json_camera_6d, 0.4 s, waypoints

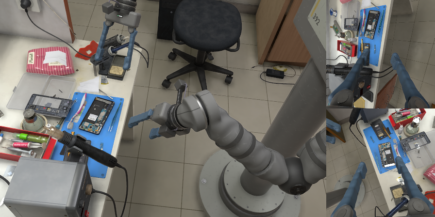R -159 -151 1046, -26 92 28, -93 -32 17, 81. L -56 55 957, -57 20 79, 77 46 44, 60. Camera 961, 6 -59 -80
{"right": {"position": [-0.159, -0.151, 1.046], "rotation": [-0.246, 0.218, -0.944, -0.932, -0.320, 0.169], "gripper": 0.081}, "left": {"position": [-0.056, 0.055, 0.957], "rotation": [0.280, -0.863, 0.421, 0.771, 0.463, 0.438], "gripper": 0.060}}

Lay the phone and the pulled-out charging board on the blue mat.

{"done": true}
